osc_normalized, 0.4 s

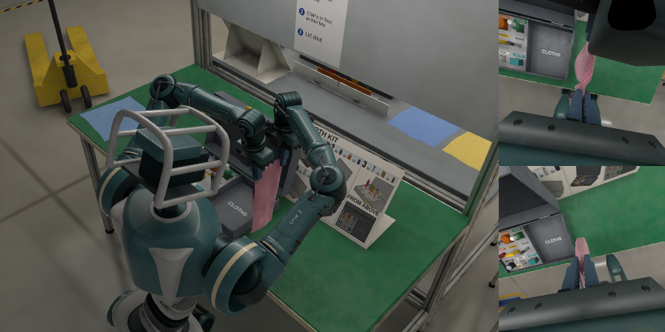R 476 20 1125, -6 2 -100, -8 -100 -1, 10. L 377 28 1125, 14 0 -99, -7 -100 -1, 3. Base. Camera -449 -690 2094, 56 51 -65, 68 -73 1

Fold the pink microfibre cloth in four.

[0.000, 0.000, 0.000, 0.000, 0.000, 0.000, 0.87, 0.000, 0.000, 0.000, 0.000, 0.000, 0.000, 0.94, -0.019, -0.246, -0.010]
